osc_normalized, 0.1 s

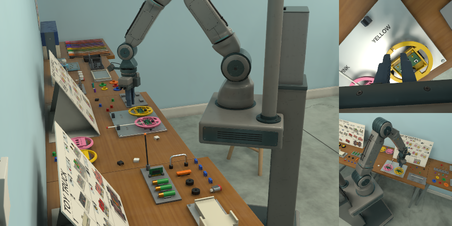R 498 33 66, 0 1 -100, -12 -99 -1, 16. Base. Camera -95 1601 674, 24 -90 -37, -97 -25 -3

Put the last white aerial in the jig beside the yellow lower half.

[0.054, -0.147, -0.001, 0.001, 0.000, -0.187, 0.71, 0.000, 0.000, 0.000]
